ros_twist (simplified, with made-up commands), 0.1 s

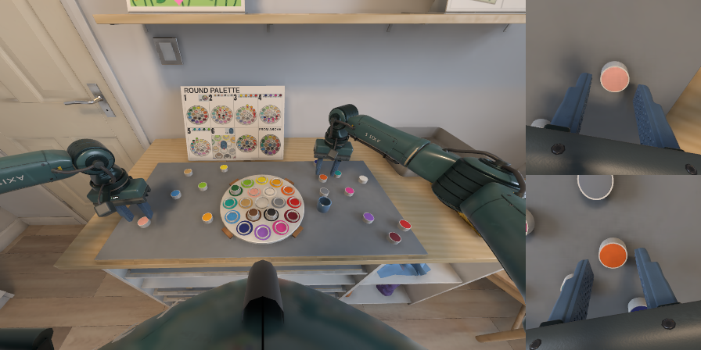R 587 -227 878, 0 1 -100, 17 99 0, 42. L 400 355 878, -1 0 -100, -18 98 1, 42. Base. Head 0 43. Camera 112 0 1307, 73 0 -68, 0 -100 0

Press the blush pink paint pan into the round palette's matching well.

right_twist: {linear: {x: 0.001, y: 0.000, z: -0.085}, angular: {x: 0.00, y: 0.00, z: 0.00}}
right_gripper: {position: 0.042}
left_twist: {linear: {x: 0.000, y: 0.000, z: 0.000}, angular: {x: 0.00, y: 0.00, z: 0.00}}
left_gripper: {position: 0.042}
cmd_vel: {linear: {x: 0.000, y: 0.000}, angular: {z: 0.00}}
head: {pan: 0.00, tilt: 0.00}
